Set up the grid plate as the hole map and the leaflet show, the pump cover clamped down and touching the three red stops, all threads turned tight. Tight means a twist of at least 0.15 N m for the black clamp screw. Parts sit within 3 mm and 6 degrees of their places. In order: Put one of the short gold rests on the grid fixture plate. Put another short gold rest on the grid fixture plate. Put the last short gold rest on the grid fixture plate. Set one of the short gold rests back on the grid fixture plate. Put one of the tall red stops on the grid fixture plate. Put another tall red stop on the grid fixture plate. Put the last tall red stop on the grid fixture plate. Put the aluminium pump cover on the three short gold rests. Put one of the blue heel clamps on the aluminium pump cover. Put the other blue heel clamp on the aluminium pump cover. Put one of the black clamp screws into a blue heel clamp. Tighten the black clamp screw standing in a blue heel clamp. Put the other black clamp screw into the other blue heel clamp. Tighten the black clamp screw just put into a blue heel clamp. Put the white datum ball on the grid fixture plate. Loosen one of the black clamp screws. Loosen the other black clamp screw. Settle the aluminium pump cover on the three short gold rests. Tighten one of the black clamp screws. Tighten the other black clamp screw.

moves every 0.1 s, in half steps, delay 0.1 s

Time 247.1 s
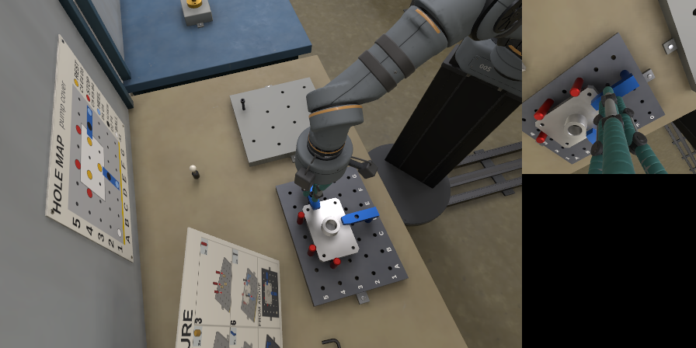C562 R522664326500600500460500592012e568562349

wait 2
R500500500500510500500
R500500500500550500500
R500500500499594498500e509514495
R500500500499614498500
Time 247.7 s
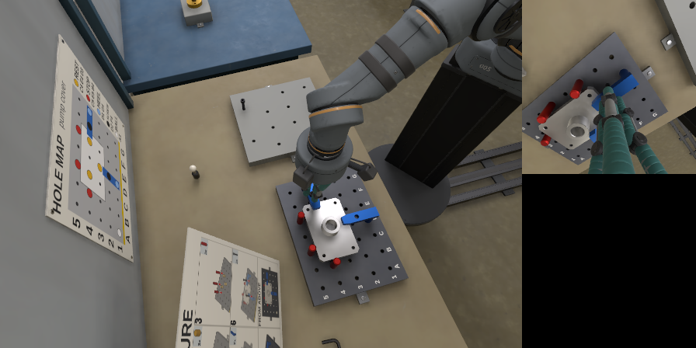C562 R522664326500600500474500597012e568562349

R500500500500618500500
R500500500501618502500
R498500501501618502500
R500500500500618500500
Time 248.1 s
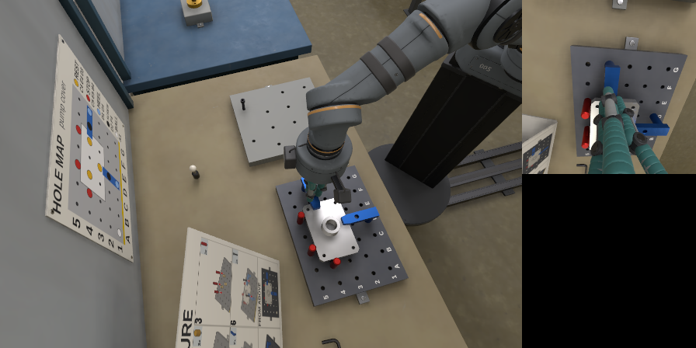C562 R522664326500600500556500583012e570565348

R500500500500620500500
R498500501500620500500
R498500501500620500500
R500500500500618500500
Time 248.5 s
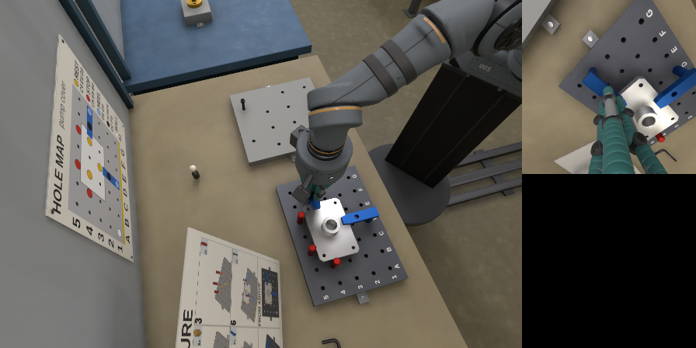C562 R522664326500600500599500511012e572567347

R500500500500618500500
R500500500500620500500
R500502500500612500500
R500500500500570500500
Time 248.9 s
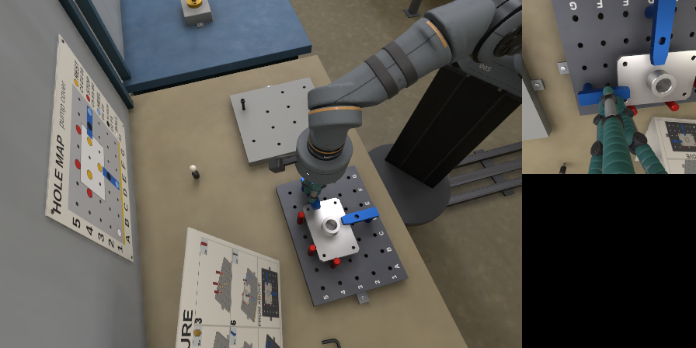C562 R522664326500600500572500431012e573570347

R498500501500526500500
hold
hold
R500500500500500500513
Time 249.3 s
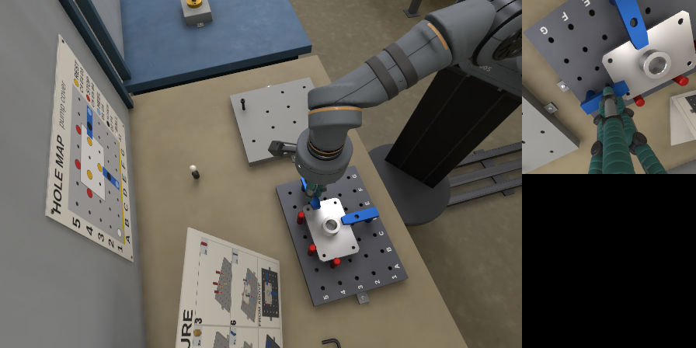C562 R522664326500600500547500412011e574571347

hold
hold
hold
hold
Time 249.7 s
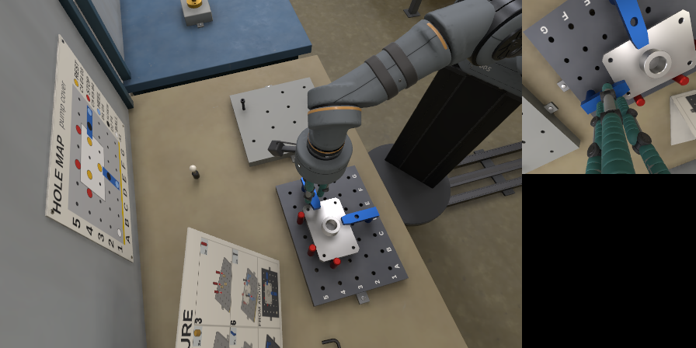C562 R522664326500600500547500412025e573571347

R500498500
hold
R500498500
hold
hold
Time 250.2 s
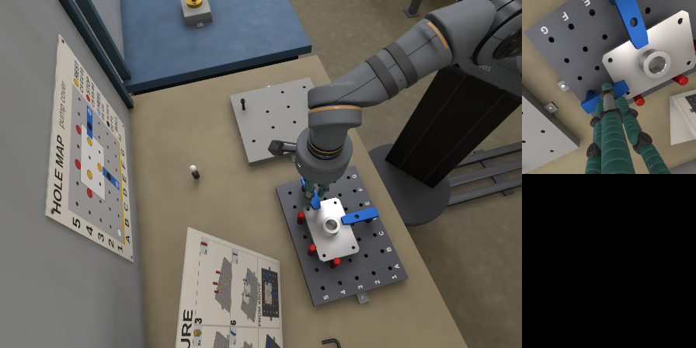C562 R522664326500600500547500412024e574570347

hold
R500482500500500500508
R498464504500496500500
R486452524500476500500
R473452547500456500500
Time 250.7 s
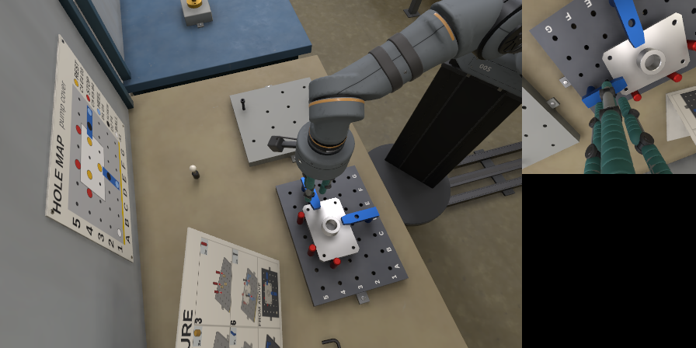C562 R522659327500600500550500414032e574568347

R458460569500438500500
R452472584502428499500
R448482592502422499500e459496555
R448488592500418500500
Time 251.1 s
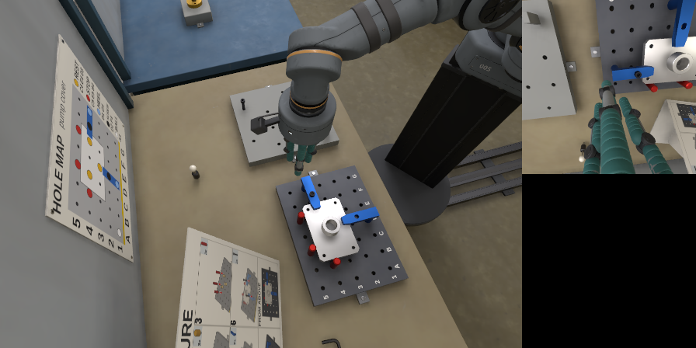C562 R512651342500600501584501446032e569563356

R448492592500414500500
R448496592500414500500
R445500592500414500500
R445502592500412500500
